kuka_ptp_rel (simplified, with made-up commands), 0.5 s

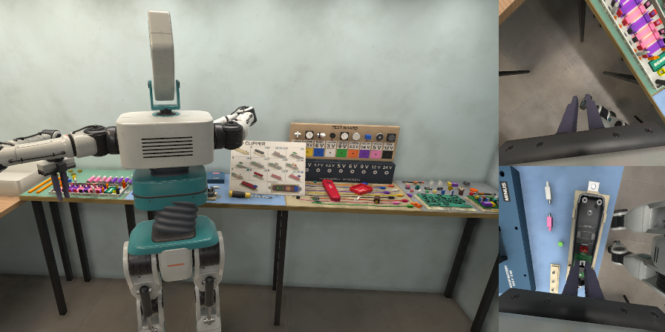R joints 94 29 -108 123 -100 68 22, 338 -54 59, 4 12 -99, -96 28 -1, 12. L joints 95 114 -100 134 85 -87 65, 229 449 100, 0 0 -100, 71 -71 0, 18. Torso joints 382. Base. Camera -1123 -14 712, 91 -23 -35, -24 -97 2

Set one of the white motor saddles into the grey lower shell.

R: PTP_REL {A1 0.20, A2 0.14, A3 0.23, A4 0.06, A5 0.37, A6 0.06, A7 -0.17}
R: GRIP(27.0)
